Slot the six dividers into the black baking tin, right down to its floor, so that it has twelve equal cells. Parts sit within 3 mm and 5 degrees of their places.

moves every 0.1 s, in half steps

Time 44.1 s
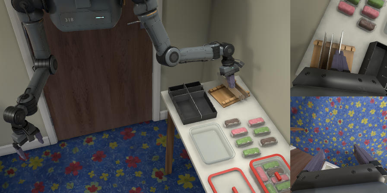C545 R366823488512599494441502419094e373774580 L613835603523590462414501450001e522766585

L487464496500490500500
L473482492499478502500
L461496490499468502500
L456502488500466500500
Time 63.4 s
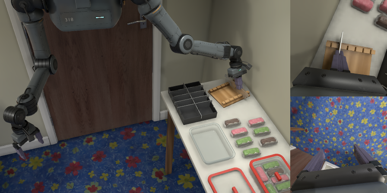C545 R366823488512599494441502419094e373774580 L626846610522590462413500451001e539759599

L500468500
L501452498
L500440500
L493448496500494500500
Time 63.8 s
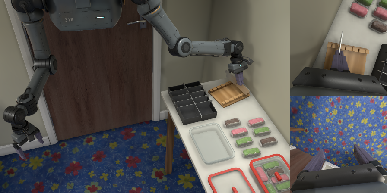C545 R366823488512599494441502419094e373774580 L626836610522590462413501451001e536760594

L485464487500488500500
L468484475499478502500
L456496467499468502500e436522444
L449500461498466499500e427520439
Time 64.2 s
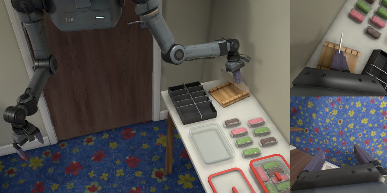C545 R366823488512599494441502419094e373774580 L620831606528590466422500437001e526764584

L449500463500466500500e427514439
L451500463500464500500e428508442
L451500463500464500500
L449502463500464500500
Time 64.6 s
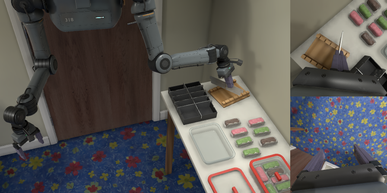C545 R366823488512599494441502419094e373774580 L608831598536590475442500418001e509766571

L449502463500466500500
L449500463500466500500
L448500465500464500500
L448502465500464500500
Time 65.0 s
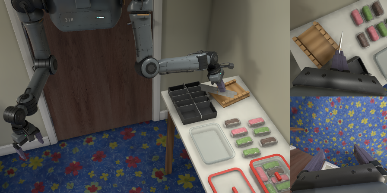C545 R366823488512599494441502419094e373774580 L597831590542589485467500406001e494763560

L448502465499464502500e442480465
L448502465499466502500
L448504465502466501500
L449504463502464501500
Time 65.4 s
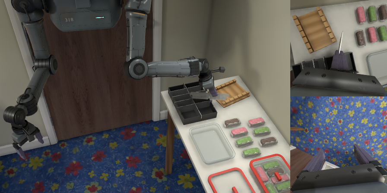C545 R366823488512599494441502419094e373774580 L586831583544590495490500400001e482757552

L447506462500464500500
L446510466500464500500
L449512467500466500500e472458464
L462508475500476500500e486460466
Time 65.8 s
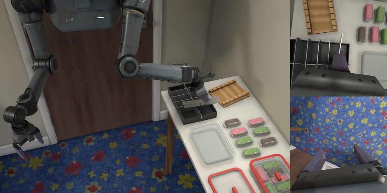C545 R366823488512599494441502419094e373774580 L574833575544590508518500402001e473748543

L478504483500486500500e495472475
L492502493502492501500e502486488
L496502499
hold
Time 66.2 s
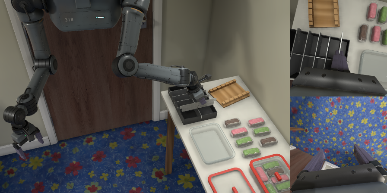C545 R366823488512599494441502419094e373774580 L570834572543590513528500404001e472744540

hold
L502506501e507500498
L504516501e516498495
L504526501497500501500e521498494
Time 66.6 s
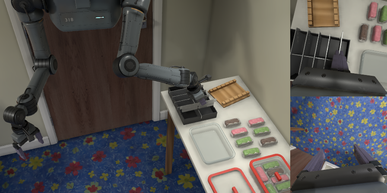C545 R366823488512599494441502419094e373774580 L570836572543590513528500404001e474744540

L502532501e517504499
L499536502500500500500e511510506
L497536501
L498532499
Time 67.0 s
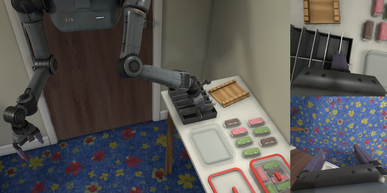C545 R366823488512599494441502419094e373774580 L570844572542590512528500404001e477746540

L500526500
L500518500
L500510500
L500504500
